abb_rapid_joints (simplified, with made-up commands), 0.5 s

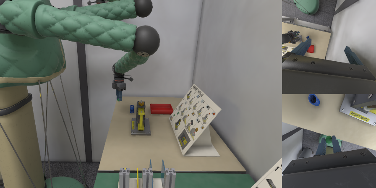R joints 84 3 -117 111 -107 67 80, 474 199 146, -1 0 -100, 53 -85 0, 21. L joints 98 -8 63 137 64 102 46, 301 579 640, 0 0 -100, 0 100 0, 110. Torso joints 865. Base. Camera 587 -991 602, 3 94 -33, 100 -2 3
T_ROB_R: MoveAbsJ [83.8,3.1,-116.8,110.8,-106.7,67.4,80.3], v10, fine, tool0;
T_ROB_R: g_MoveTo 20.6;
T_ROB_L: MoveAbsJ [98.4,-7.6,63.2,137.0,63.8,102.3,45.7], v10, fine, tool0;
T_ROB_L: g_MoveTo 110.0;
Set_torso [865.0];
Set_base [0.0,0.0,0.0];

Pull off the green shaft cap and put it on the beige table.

T_ROB_R: MoveAbsJ [74.1,2.2,-120.6,102.4,-114.8,64.9,98.4], v300, fine, tool0;
T_ROB_R: g_MoveTo 0.4;
T_ROB_L: MoveAbsJ [98.5,-7.5,63.2,137.0,63.7,102.3,45.7], v10, fine, tool0;
Set_torso [864.1];
Set_base [0.0,0.1,0.0];
